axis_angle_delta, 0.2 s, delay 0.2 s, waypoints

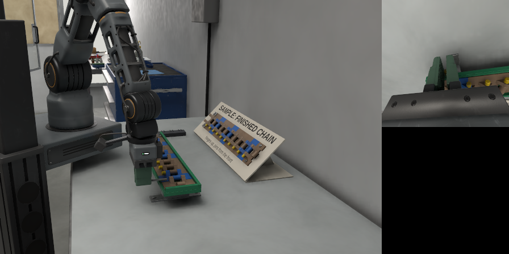R 5 -381 69, 0 0 -100, 57 82 0, 8. Base. Camera -567 -982 459, 75 59 -29, 62 -78 2

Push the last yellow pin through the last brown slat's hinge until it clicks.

position: 0.9 -0.6 0.0; rotation: -0.10 -0.14 0.98 0.6; gripper: 0.0
base: 0.0 0.0 0.1
